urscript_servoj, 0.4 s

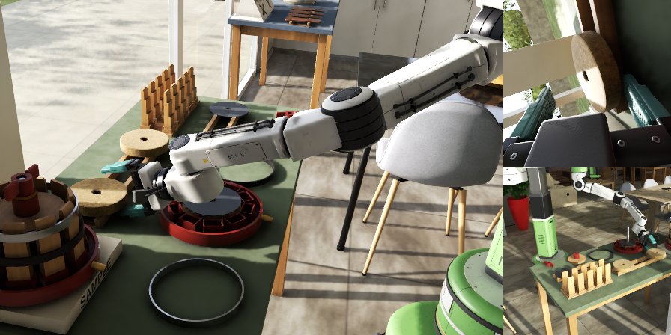R joints -4 72 105 52 -10 2 16, 999 -378 69, 56 -74 -37, -22 30 -93, 94. Torso joints 460. Base. Camera 1296 647 692, -47 -75 -47, -86 50 7
servoj([-0.0777, 1.2631, 1.8329, 0.9049, -0.1724, 0.0381, 0.2790])
rq_move(0)
set_torso([0.460])
set_base([0.000, 0.000, 0.0000])

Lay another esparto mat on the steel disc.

servoj([0.0022, 1.2682, 1.8373, 0.7879, -0.1640, 0.0806, 0.2328])
set_base([0.000, 0.000, -0.0003])
